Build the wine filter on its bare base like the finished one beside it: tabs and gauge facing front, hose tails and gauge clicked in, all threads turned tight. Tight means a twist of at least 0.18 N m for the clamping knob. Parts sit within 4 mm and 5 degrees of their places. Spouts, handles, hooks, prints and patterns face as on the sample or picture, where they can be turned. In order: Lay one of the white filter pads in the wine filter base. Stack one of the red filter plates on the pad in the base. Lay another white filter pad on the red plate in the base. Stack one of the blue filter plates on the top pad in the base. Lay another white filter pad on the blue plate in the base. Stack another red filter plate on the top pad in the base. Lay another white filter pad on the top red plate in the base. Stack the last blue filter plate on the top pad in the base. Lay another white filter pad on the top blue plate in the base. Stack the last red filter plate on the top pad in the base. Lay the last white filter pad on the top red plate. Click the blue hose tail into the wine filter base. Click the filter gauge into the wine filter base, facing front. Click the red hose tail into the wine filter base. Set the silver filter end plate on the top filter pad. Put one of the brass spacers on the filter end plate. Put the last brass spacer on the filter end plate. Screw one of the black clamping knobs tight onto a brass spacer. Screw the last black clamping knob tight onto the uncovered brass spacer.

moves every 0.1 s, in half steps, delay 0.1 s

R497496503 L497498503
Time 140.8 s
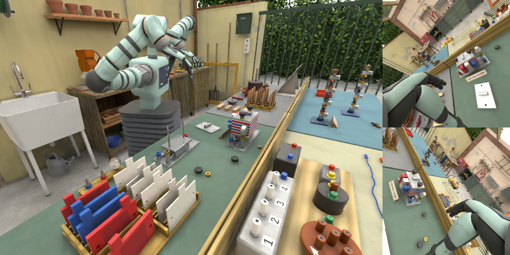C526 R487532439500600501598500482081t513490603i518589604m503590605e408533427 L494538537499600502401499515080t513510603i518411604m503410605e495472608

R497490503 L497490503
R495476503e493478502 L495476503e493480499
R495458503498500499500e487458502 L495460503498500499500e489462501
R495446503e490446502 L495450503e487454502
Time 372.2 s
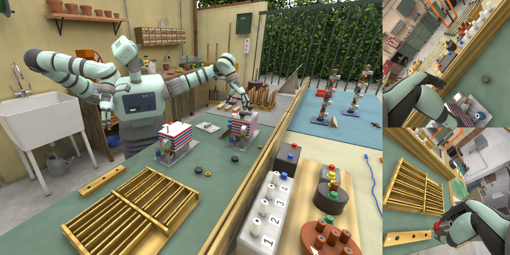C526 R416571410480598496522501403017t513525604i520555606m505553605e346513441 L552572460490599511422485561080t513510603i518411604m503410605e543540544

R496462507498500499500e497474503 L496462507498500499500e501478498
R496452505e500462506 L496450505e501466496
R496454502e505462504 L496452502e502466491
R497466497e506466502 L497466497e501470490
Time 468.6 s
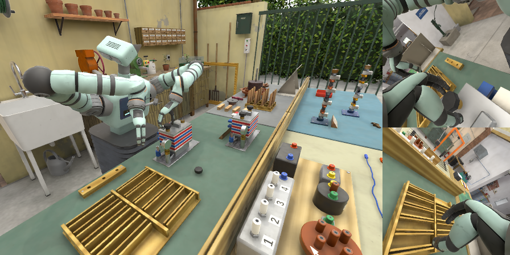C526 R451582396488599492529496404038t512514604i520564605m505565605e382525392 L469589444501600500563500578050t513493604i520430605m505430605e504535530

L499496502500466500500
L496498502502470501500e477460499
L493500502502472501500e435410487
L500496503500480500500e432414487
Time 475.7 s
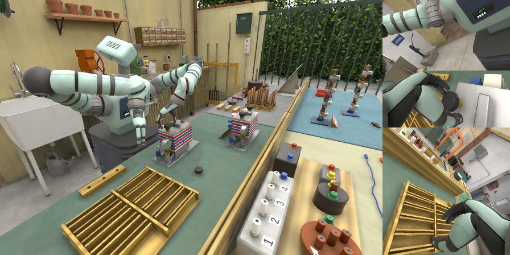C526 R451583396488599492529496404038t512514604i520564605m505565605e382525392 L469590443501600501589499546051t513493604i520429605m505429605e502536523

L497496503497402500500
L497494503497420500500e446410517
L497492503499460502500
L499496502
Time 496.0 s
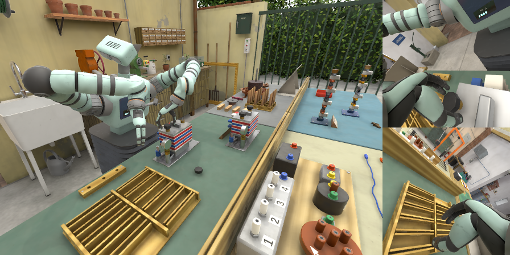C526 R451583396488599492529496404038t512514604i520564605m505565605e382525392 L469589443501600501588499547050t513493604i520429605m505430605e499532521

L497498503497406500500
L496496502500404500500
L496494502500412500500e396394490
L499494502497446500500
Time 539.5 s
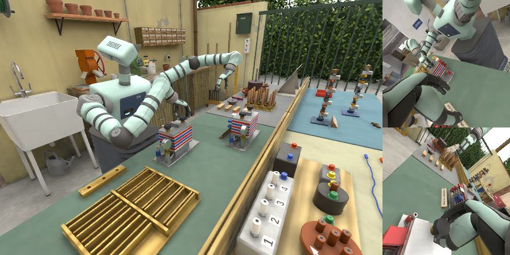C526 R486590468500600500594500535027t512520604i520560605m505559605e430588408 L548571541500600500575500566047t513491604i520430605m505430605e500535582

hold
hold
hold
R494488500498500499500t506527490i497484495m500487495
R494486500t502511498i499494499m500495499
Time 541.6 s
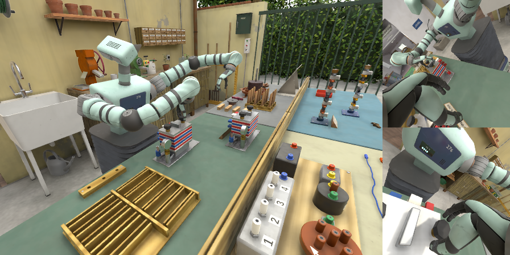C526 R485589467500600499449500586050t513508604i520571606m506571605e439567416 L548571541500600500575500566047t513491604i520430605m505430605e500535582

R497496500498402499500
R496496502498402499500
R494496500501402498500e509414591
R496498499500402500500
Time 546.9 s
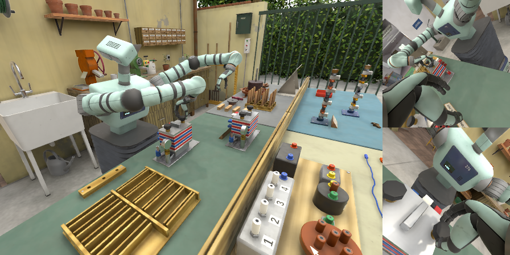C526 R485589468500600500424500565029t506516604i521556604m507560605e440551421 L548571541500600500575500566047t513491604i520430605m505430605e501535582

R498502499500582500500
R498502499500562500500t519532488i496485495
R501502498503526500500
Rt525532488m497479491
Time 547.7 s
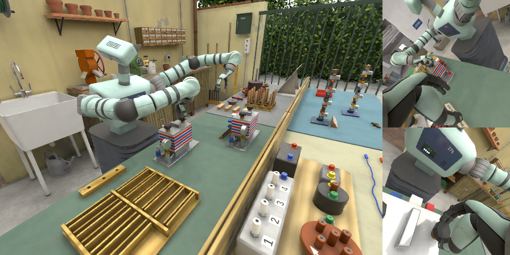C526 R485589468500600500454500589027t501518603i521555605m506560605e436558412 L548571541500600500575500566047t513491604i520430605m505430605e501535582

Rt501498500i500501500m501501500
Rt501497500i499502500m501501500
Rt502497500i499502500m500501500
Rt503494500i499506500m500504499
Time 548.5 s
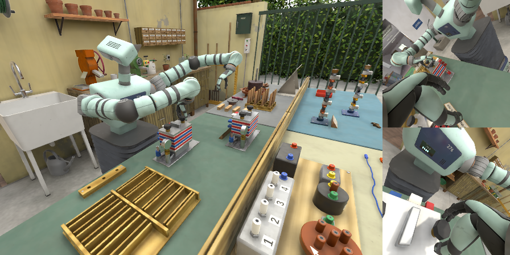C526 R485590468500600500456500590049t506509603i521569605m507571605e436559412 L548571541500600500575500566047t513491604i520430605m505430605e501535582

R496496499t504501501
Ri500498500
R497494500
R497492500m499500500
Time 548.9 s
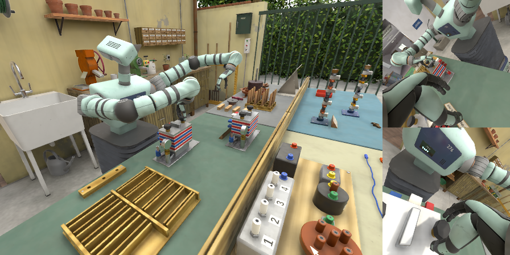C526 R485590468500600500457500590049t512509605i520570605m506570605e436558412 L548571541500600500575500566047t513491604i520430605m505430605e500535582

R496486499
R496480499
R496470499
R497460500
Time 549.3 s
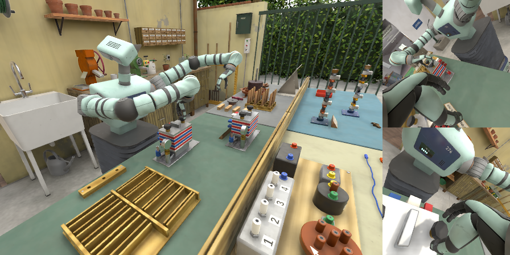C526 R485586467500600500457500590048t512509605i520569605m505570605e436556412 L548571541500600500575500566047t513491604i520430605m505430605e500535582

R496450502
R496444502
R496440499
R496442499
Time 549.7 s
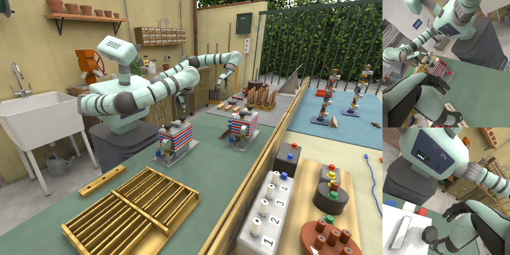C526 R485575468500600500457500590048t512509605i520569605m505570605e436548415 L548571541500600500575500566047t513491604i520430605m505430605e500535582

R496456499
R497472500
R497484500
hold
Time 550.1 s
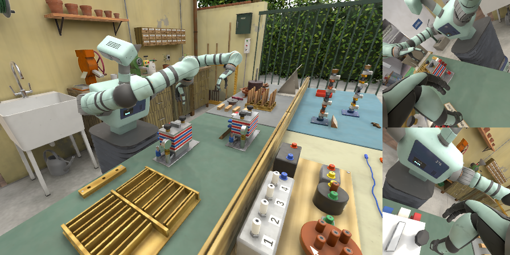C526 R485568468500600500457500590048t512509605i520569605m505570605e436545416 L548571541500600500575500566047t513491604i520430605m505430605e500535582

hold
hold
hold
hold
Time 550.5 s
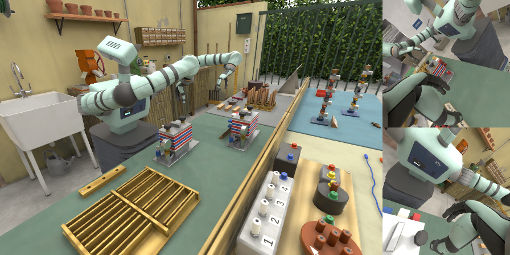C526 R485567468500600500456500590048t512509605i520569605m505570605e436544417 L548571541500600500575500566047t513491604i520430605m505430605e500535582

hold
hold
hold
hold
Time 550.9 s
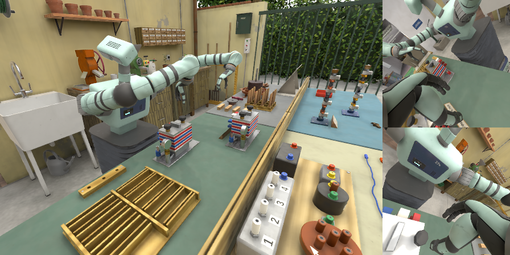C526 R485567468500600500457500590048t512509605i520569605m505570605e436544417 L548571541500600500575500566047t513491604i520430605m505430605e500535582

done
